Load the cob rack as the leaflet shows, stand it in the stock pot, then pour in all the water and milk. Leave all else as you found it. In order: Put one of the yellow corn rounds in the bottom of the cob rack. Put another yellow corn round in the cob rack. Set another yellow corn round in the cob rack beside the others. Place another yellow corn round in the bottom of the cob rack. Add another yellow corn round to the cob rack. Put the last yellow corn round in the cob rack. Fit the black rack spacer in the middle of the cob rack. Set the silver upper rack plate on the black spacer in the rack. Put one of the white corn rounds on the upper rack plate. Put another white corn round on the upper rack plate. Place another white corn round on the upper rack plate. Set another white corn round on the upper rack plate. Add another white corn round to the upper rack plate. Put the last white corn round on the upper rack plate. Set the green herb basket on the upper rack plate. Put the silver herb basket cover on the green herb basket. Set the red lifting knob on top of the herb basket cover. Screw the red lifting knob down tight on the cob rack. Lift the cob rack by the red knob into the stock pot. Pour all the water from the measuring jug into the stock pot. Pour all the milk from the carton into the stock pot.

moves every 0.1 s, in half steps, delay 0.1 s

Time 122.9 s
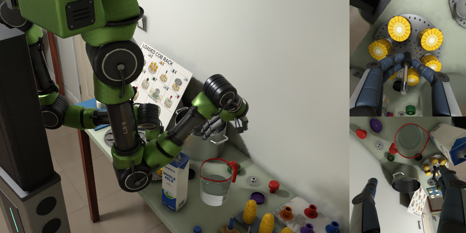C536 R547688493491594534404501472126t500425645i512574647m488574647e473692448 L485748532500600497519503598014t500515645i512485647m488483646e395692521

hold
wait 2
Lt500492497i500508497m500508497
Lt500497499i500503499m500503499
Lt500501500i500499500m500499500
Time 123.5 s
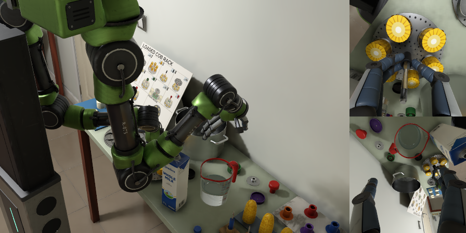C536 R547688493491594534404501472126t500425645i512574647m488574647e473692448 L485749532500600497519503598014t500515645i512485647m488483646e395692521

Lt500502500i500498500m500498500
Lt500503500i500497500m500497500
Lt500504500i500496500m500496500
Lt500507500i500494500m500494500
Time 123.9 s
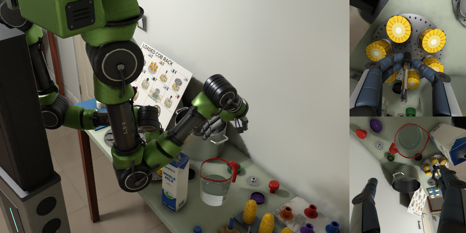C536 R547688493491594534404501472126t500425645i512574647m488574647e473692448 L485749532500600497519503598019t500518646i512482647m488481647e395692521

Lt500505500m500496500
Lm500498500
Lt500501500
L498496501
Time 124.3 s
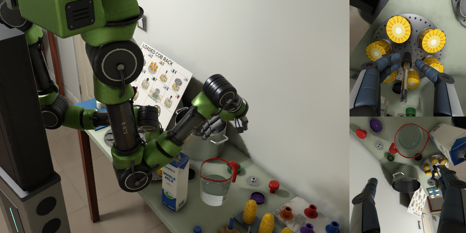C536 R547688493491594534404501472126t500425645i512574647m488574647e473692448 L485749532500600497519503598030t500524646i512477647m488476647e395692521

L498476501
L497452499
L497418499
L496394499t500504500i500496500m500497500
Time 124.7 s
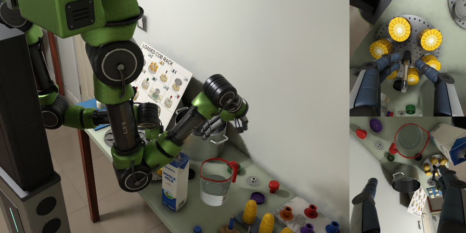C536 R547688493491594534404501472126t500425645i512574647m488574647e473692448 L485745532500600497519503598031t500524646i512477647m488476647e395692521

L492380509t500506500i500494500m500495500
L481386520i500495500
L460432548503498501500
L442486575
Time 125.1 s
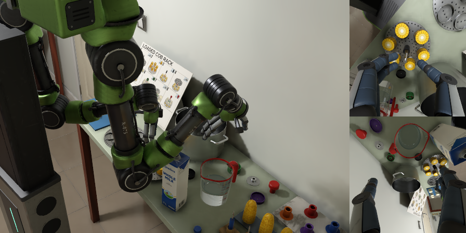C536 R547688493491594534404501472126t500425645i512574647m488574647e473692448 L483726533501600497519503598041t500530646i512471647m488472647e396692521

L428530591503496501500
L425548596
L423552597502496499500
L425554596
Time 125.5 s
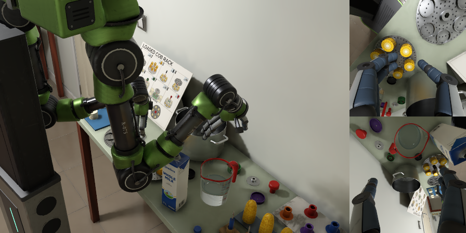C536 R547688493491594534404501472126t500425645i512574647m488574647e473692448 L472730548500600498517502599042t500530646i512471647m488471647e387692521

L427554596504496499500
L427556594
L428558591504496501500
L431558588
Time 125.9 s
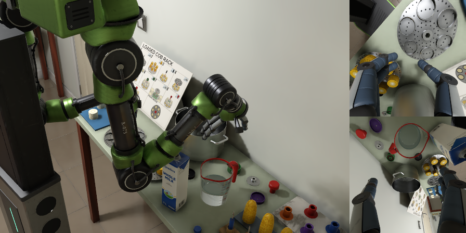C536 R547688493491594534404501472126t500425645i512574647m488574647e473692448 L460739565500600499515501599042t500530646i512471647m488471647e377692518

L442550575
L455540556
L474522531
L488510514
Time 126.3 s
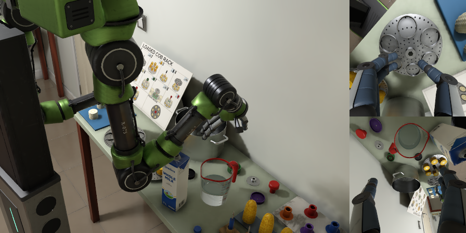C536 R547688494491594534404501472126t500425645i512574647m488574647e473692448 L450747577500600499514501599042t500530646i512471647m488471647e375691514

hold
hold
hold
L502514499502498499500
L504528501
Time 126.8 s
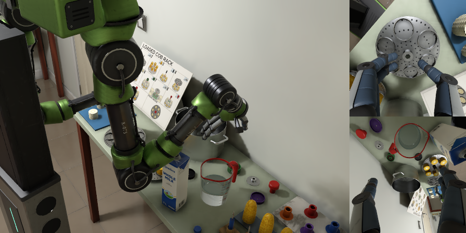C536 R547688493491594534404501472126t500425645i512574647m488574647e473692448 L449748578500600500514500599042t500530646i512471647m488471647e374691514

L503542501
L502544499
L500540500
L499532498500500500500
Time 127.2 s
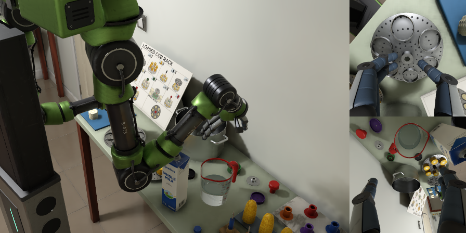C536 R547688494491594534404501472126t500425645i512574647m488574647e473692448 L450754579500600500513500599042t500530646i512471647m488471647e375691514

L497520499
hold
hold
Lt500495500i500505500m500504500
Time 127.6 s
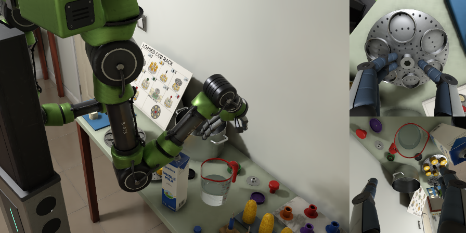C536 R547688494491594534404501472126t500425645i512574647m488574647e473692448 L450758579500600500513500599042t500530646i512471647m488471647e376691515

Lm500505500
Lt500495500i500505500m500505500
Lt500495500i500505500m500505500
Lt500495500i500505500m500505500
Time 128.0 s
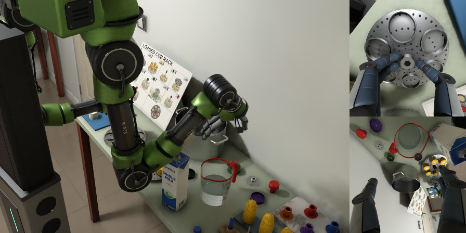C536 R547688493491594534404501472126t500425645i512574647m488574647e473692448 L450759579500600500513500599033t500526646i512475647m488475647e376691515

Lt500495500i500505500m500505500
Lt500499500i500506500m500505500
Li500506500m500501500
Lt500495498i500503499m500503499
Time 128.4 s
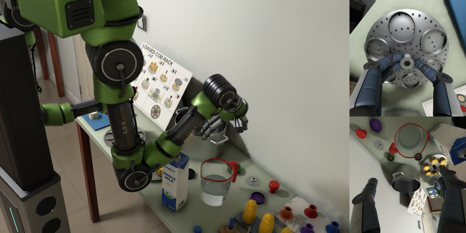C536 R547688493491594534404501472126t500425645i512574647m488574647e473692448 L450758578500600500513500599024t500523646i512482647m488480647e376691515

Lt500485495i500508497m500510497
Lt500481493i500512495m500513495
hold
L498494501i500513495m500513496
L498474501
L499450498
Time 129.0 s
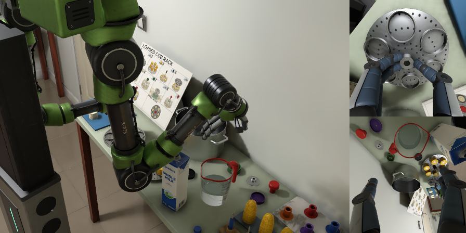C536 R547688494491594534404501472126t500425645i512574647m488574647e473692448 L450758579500600500513500599021t500520645i512482647m488481647e376691515

L508416487t500483493i500514494m500514495
L518394471
L536392447t500481492i500516494m500515494
L548406426t500479491i500518493m500517493
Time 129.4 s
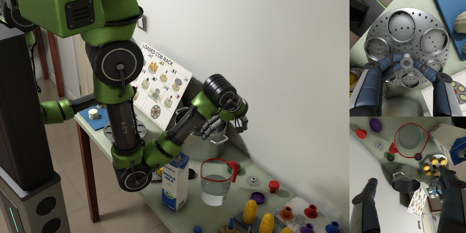C536 R547688494491594534404501472126t500425645i512574647m488574647e473692448 L452745576500600501513499599020t500519645i512482646m488482647e375691515

L561420412t500478490i500519492m500518492
L565426406m500518493
L567428404
L568428403
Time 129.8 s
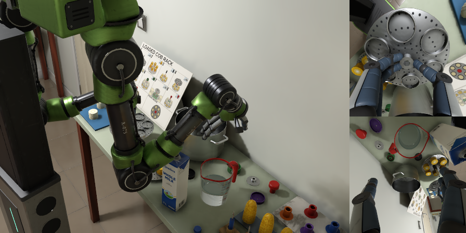C536 R547688494491594534404501472126t500425645i512574647m488574647e473692448 L462731562500600501513499599020t500519645i512482646m488482646e378692519

L568432401
L569438399
L569464399
L569492399
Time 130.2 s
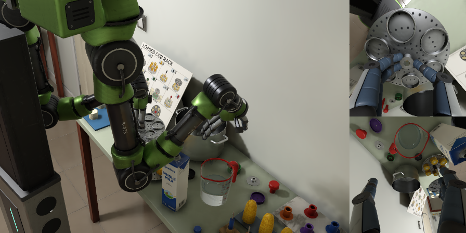C536 R547688494491594534404501472126t500425645i512574647m488574647e473692448 L474720545500600501513499599020t500519645i512482646m488482646e388692522

L557518415
L543524436
L523520466
L508508485
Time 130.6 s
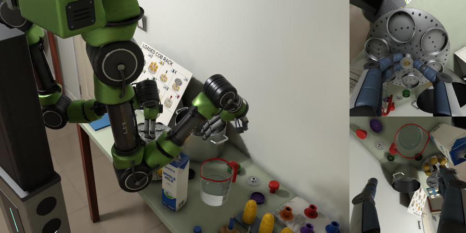C536 R547688493491594534404501472126t500425645i512574647m488574647e473692448 L484723532500600501513499599020t500519645i512482646m488482646e399691520

hold
hold
hold
L496504501497500497500
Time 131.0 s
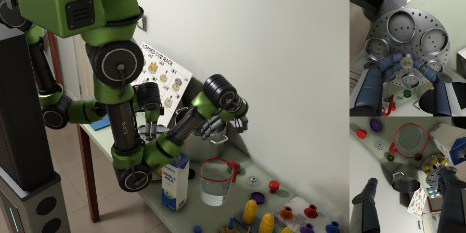C536 R547688493491594534404501472126t500425645i512574647m488574647e473692448 L485723531500600500513500599020t500519645i512482646m488482646e400691520

L497510503492500496500
L495516504
L495520504
L496528501
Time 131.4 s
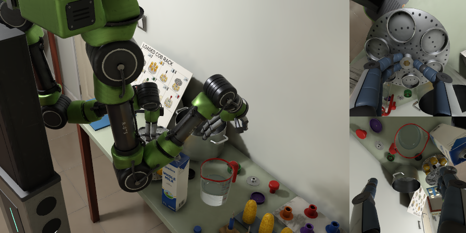C536 R547688493491594534404501472126t500425645i512574647m488574647e473692448 L485726531502600497513502599020t500519645i512482646m488482646e398691520

L498536501
L498548501
L497554499
L496550499
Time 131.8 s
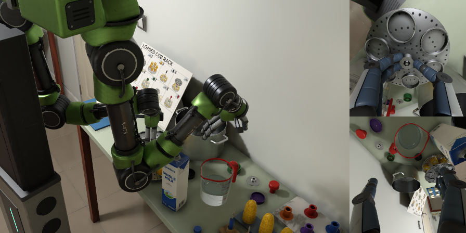C536 R547688493491594534404501472126t500425645i512574647m488574647e473692448 L485733531501600497513503599020t500519645i512482646m488482646e397692521

L497538499
L496530501
L498526501
L496524501
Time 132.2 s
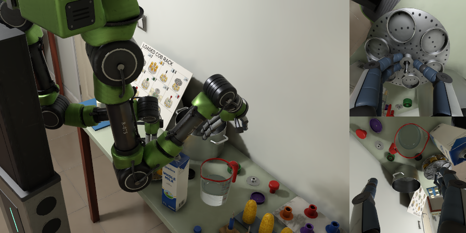C536 R547688493491594534404501472126t500425645i512574647m488574647e473692448 L485740531501600497513503599020t500519645i512482646m488482646e396692521

L496522499t500479492i500520492
L496514499
L496506499
hold
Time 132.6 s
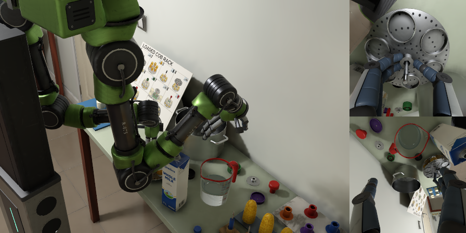C536 R547688493491594534404501472126t500425645i512574647m488574647e473692448 L485744531501600497513503599020t500519645i512482646m488482646e395692521

hold
L497500499t500484494i500515494m500514495
Lt500494498i500505498m500505498
Lt500501500i500499500m500499500
Lt500502500i500498500m500498500
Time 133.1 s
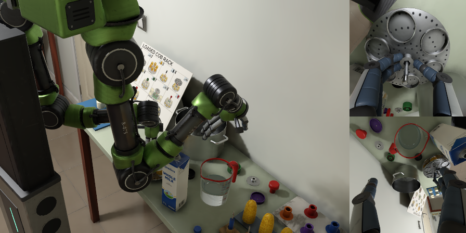C536 R547688493491594534404501472126t500425645i512574647m488574647e473692448 L485744531502600497513503599021t500520645i512482647m488482646e395692521

Lt500503500i500497500m500497500
Lt500504500i500496500m500496500
L496498501t500506500i500494500m500494500
Lt500504500
hold
